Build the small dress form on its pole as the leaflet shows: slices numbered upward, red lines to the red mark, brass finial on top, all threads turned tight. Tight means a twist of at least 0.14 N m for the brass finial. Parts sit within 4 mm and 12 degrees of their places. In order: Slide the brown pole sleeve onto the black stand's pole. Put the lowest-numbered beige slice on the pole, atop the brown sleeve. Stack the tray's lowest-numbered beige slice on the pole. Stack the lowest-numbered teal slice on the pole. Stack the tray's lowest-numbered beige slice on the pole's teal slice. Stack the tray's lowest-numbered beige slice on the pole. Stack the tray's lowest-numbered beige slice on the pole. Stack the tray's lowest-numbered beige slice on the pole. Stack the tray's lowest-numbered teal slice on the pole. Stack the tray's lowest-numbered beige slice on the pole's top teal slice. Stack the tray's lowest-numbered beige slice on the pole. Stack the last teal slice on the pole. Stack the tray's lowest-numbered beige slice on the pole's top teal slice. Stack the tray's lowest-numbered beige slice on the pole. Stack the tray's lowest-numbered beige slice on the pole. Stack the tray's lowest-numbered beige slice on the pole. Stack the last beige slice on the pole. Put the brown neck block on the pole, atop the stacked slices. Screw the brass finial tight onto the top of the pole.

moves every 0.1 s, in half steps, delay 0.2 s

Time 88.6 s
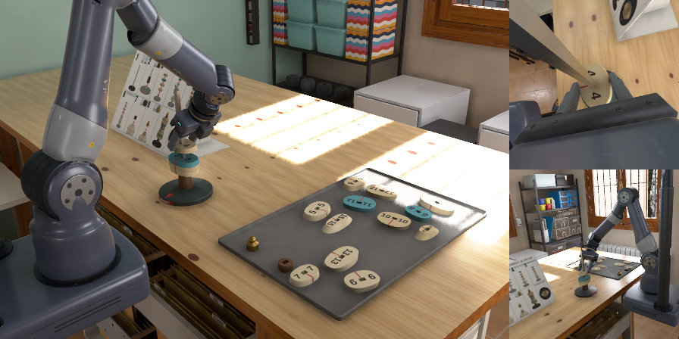C525 R447631560454577544570501572056e434522494

R500510498
R500506498
hold
hold
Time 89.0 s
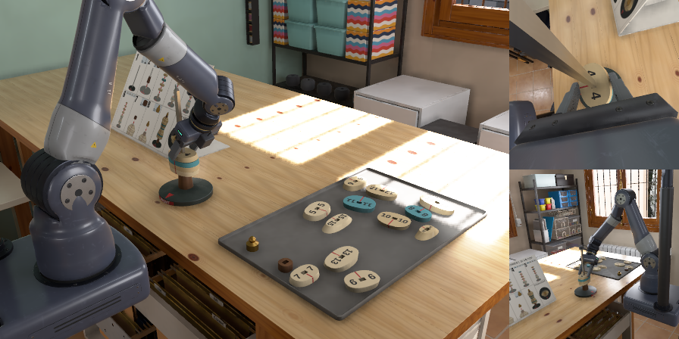C525 R447633560454577544570501572056e436523496

R500498498500500500515
hold
hold
hold
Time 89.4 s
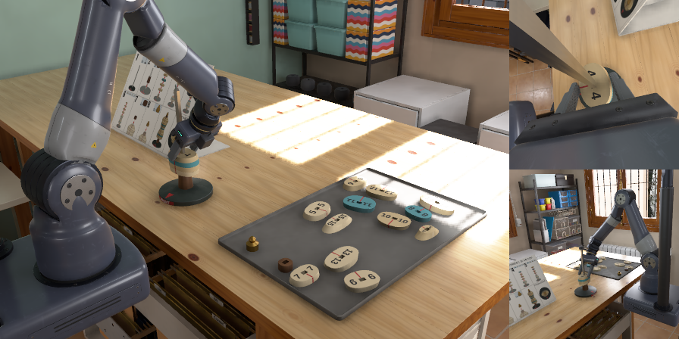C525 R447633560454577544570501572069e436523496

R500498498
R504492494
R508484490
R517476483
R527474473500502500500
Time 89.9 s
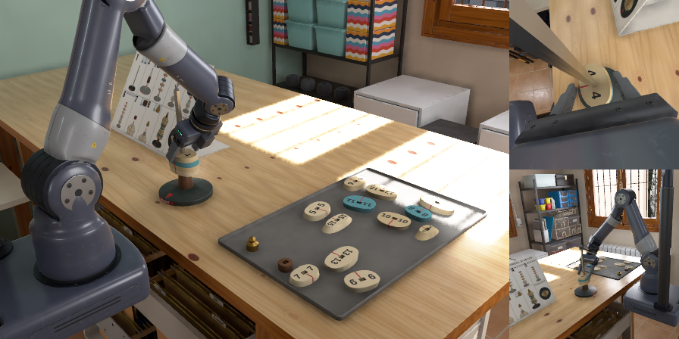C525 R448632559454577544570501571071e435522495

R549484468500512500500
R569494466500524500492
R589504463500538500500
R603510459500548500500
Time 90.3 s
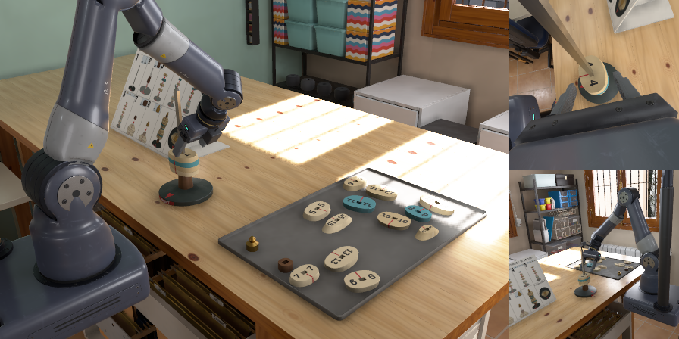C525 R456628554457577547574501567071e437521490

R611514458500556500500
R613514458500562500500
R611516460500564500500
R613518460500566498500
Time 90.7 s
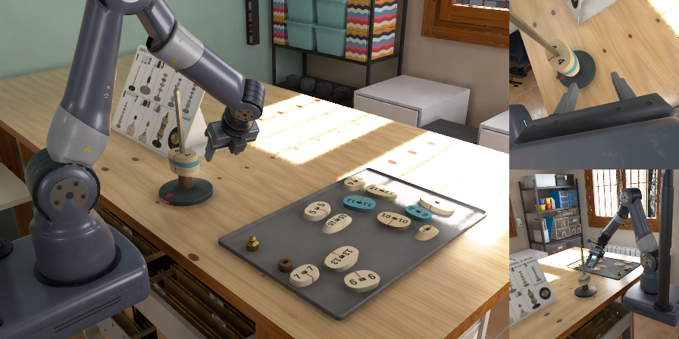C525 R479630546477577560594501534063e443522484

R613518460498566498500
R611520462498564500500
R613526464500562498500
R609534466500558498500
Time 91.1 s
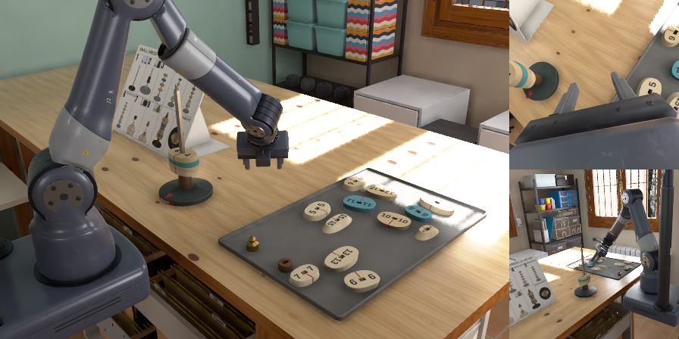C525 R504634537508577563599501486063e449525482

R587538473500544500500
R563540480500532500500
R538534487498522498500
R518526495498512498500
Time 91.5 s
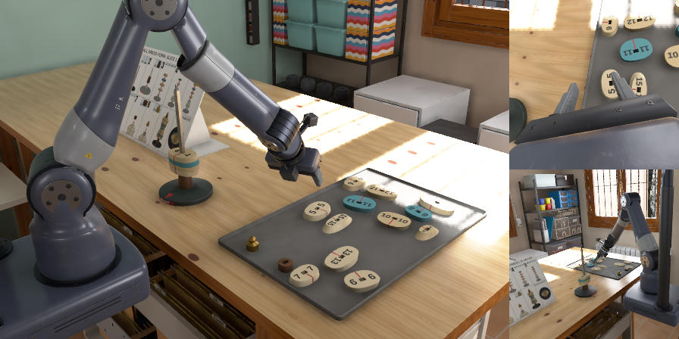C525 R525642530530577556587502451063e458530483

R506516498500506498500
R502508498
R498502500500502500500
R498500500
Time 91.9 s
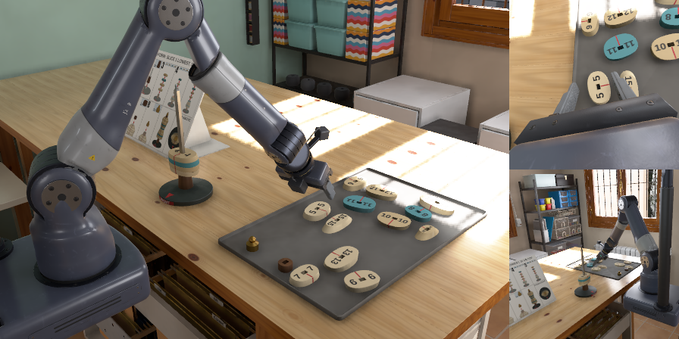C525 R529648529536577552582500443063e461533484

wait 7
R498498500
hold
hold
hold
R500516500
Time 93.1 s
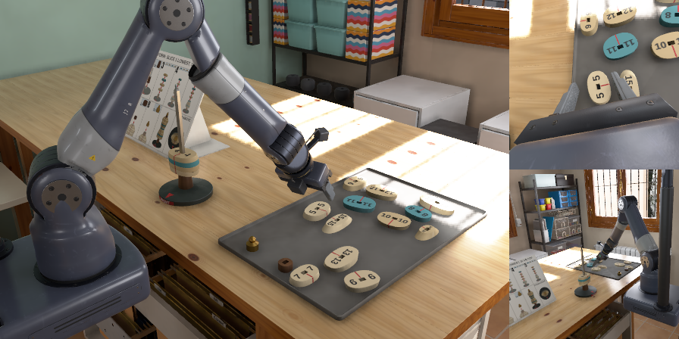C525 R529648529536577552582501443063e461533484

R500534500500502500500
R500542500
R498538498
R498526498
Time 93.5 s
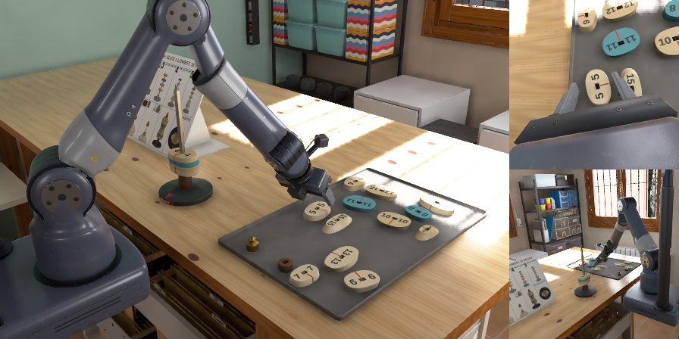C525 R529655529536578552581501442063e465536486

R498516498500500500484
hold
hold
R500498500
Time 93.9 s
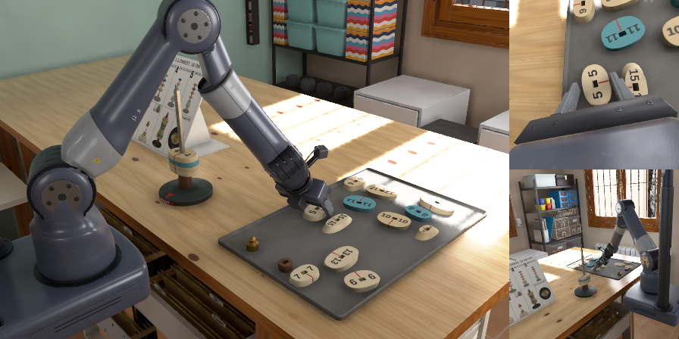C525 R529658529536578552582501442053e468539486

R500498500
R500488500
R500474498
R498462498
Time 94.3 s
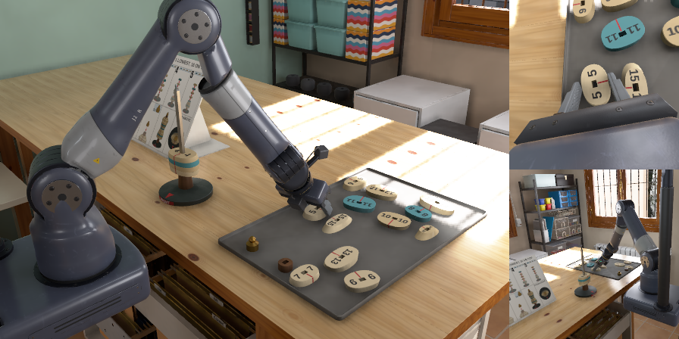C525 R529657529536578552582501442052e467538486

R498452498
R494436502500502500500
R488428506498504502500
R482434507492508506500
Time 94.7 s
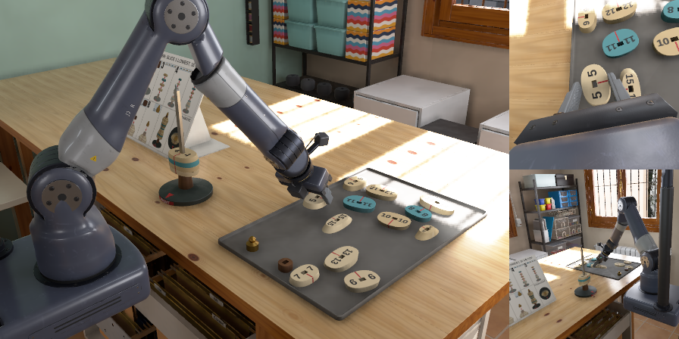C525 R529647529536578551581501442052e460532484

R478448507490514510500
R478454509488518510500
R476458509488518512500
R472456511488520514500
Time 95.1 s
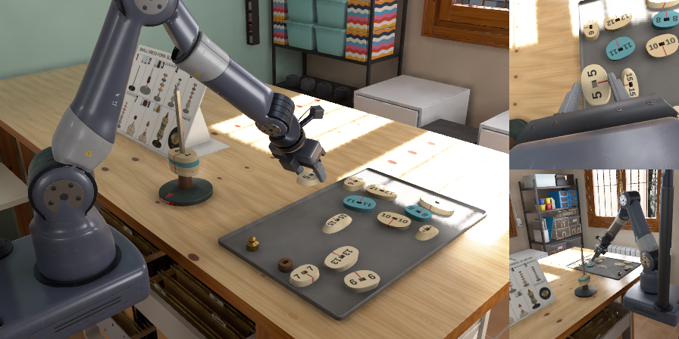C525 R524634531536583542575500434052e448525484

R468454511488524514500
R457448515485532518500
R447442518485540522500
R435432522485550522500
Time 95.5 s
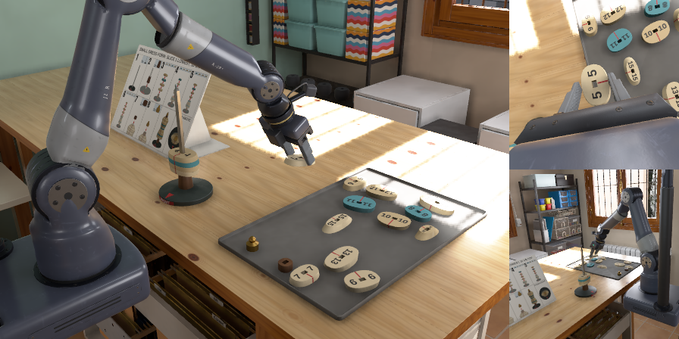C525 R517624535533590527562501422052e438520485

R423422525487560522500
R413418527493568518500
R407420529498570512500
R403424531500568502500
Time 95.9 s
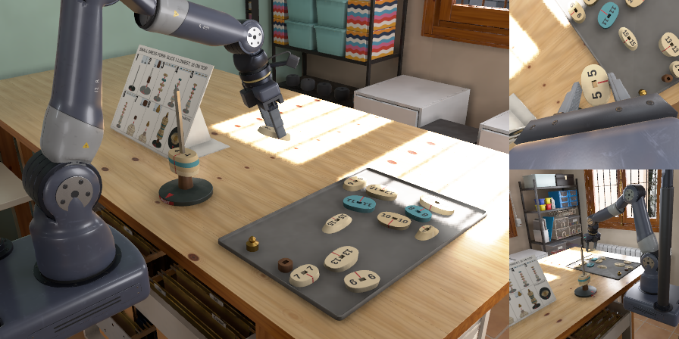C525 R501608540527596505523499403052e427517485

R401428533500568492500
R399434533497564482500
R395438535493562476500
R393448538487558472500
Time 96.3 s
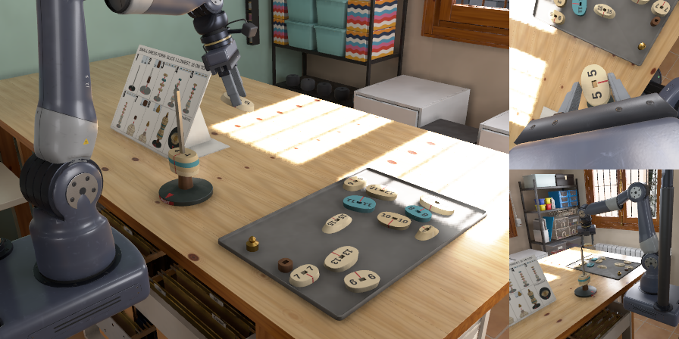C525 R480591547533594489473498404052e417515484

R393460540483552469500
R407478535483542473500
R425492528485530481500
R447504520488520490500
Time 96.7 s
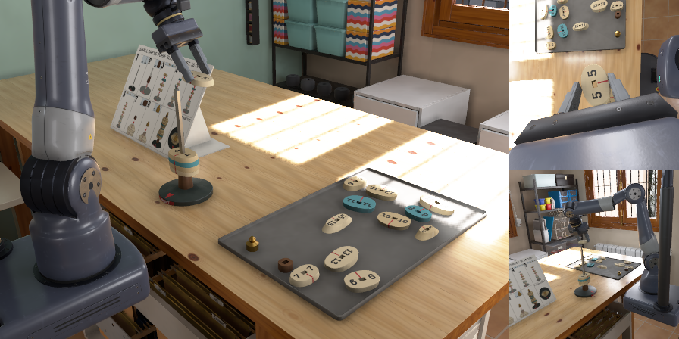C525 R458582555545582465439500421052e413518494

R466510513492512494500
R482510505496506496500
R492506500498504498500
R498502498
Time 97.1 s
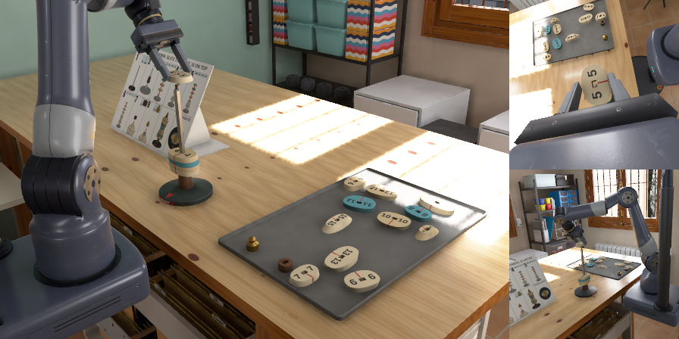C525 R450583559546576455431500428052e412520503

hold
hold
hold
hold
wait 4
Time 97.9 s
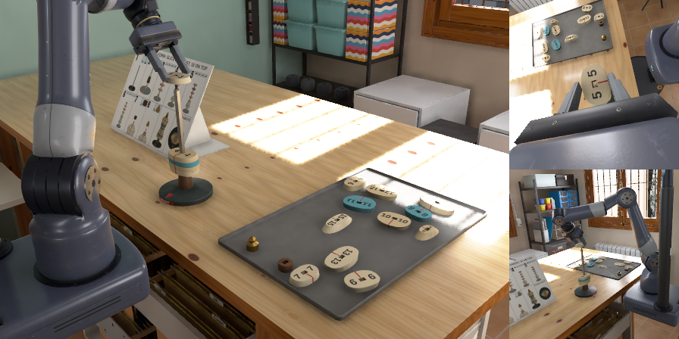C525 R449583559546576454430500429052e412521503

R502500496
hold
hold
R500498496
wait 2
R500504498
R500508498
R502510496
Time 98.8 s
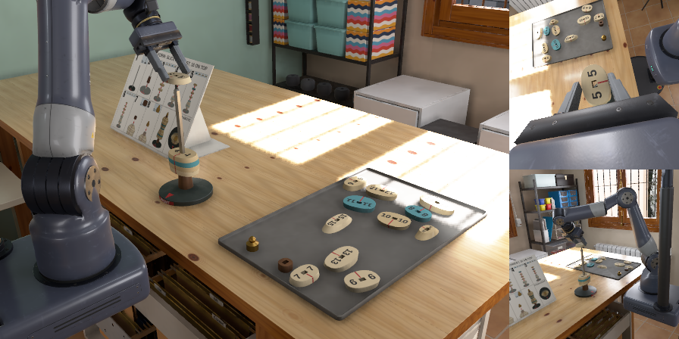C525 R449584559546576454430500429052e412521503

R502510496
R500510498
R500510498
R500510498
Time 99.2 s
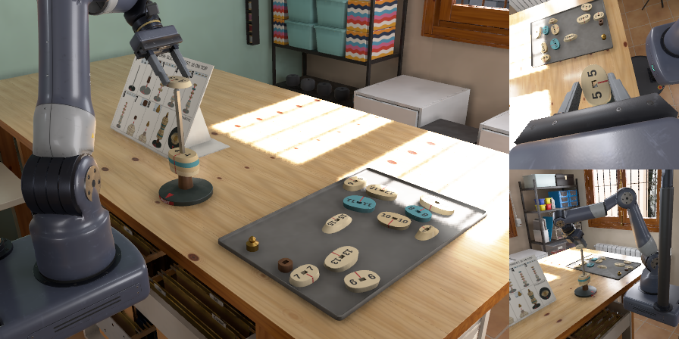C525 R449587559546576454430500429052e412521504

R500510496
R500510496
R502510498
R502510498
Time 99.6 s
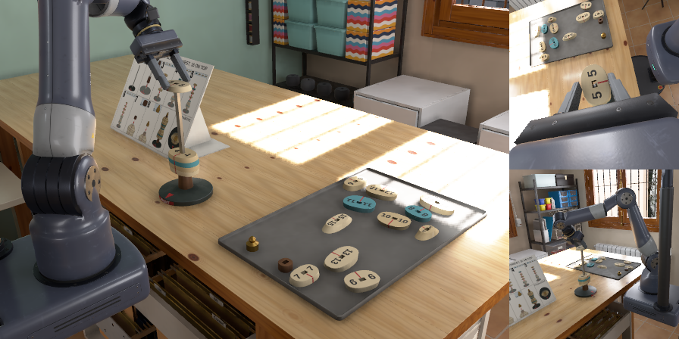C525 R449589559546576454430500429052e412521504

R502510496
R502496496
hold
hold
